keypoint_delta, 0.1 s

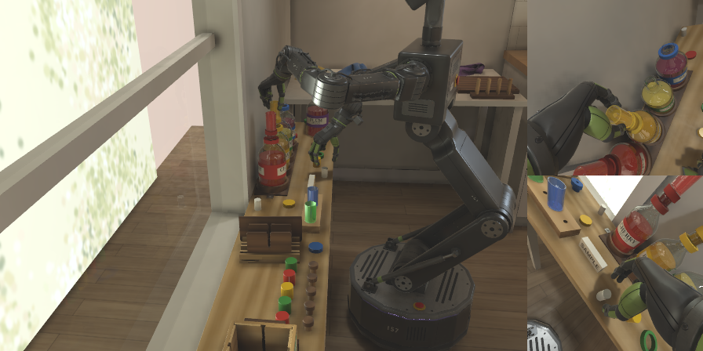R 204 753 1670, 1 100 -1, -96 0 -29, 53, tips 15 13 124, 24 81 125, 6 81 126, -10 41 66, -21 40 59. L 19 553 1719, 3 100 2, 73 -1 -68, 28, tips 15 -23 124, 24 -66 125, 6 -66 125, -10 -43 56, -22 -41 51. Base. Camera 825, -2 44 90, 100 4 0

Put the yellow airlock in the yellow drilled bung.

R501500500504499501495499498t500500500i500500500m500500500r500500500l500500500 L501516499490500510512500489t503473492i498515496m500512496r500500500l500500500 B500500500
